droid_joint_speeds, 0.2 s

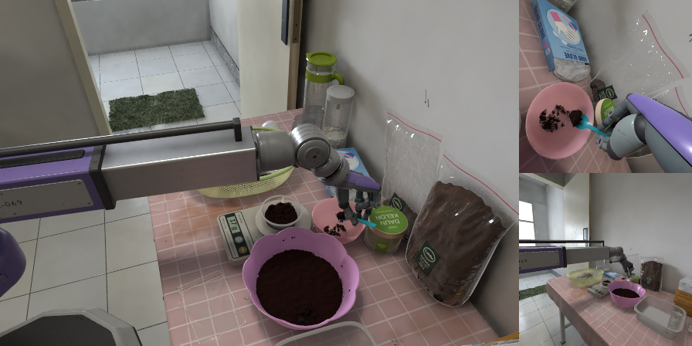R joints 54 92 239 -6 -52 -28, 527 -691 106, -24 -31 -92, 85 -53 -4, 4, tips 14 39 123, 22 57 122, 4 59 120, -9 31 78, -18 32 70. Torso joints 477. Camera -72 -754 727, 67 34 -66, 45 -89 0

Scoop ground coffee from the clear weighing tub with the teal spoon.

[-0.21, -0.09, -0.055, -0.92, 0.27, 0.35, 1.00, 0.000, 0.000, 0.000, 0.000, 0.000, 0.000, 0.000, 0.000, 0.000, 0.000, 0.000, 0.000, 0.000, 0.000, 0.000, 0.000]
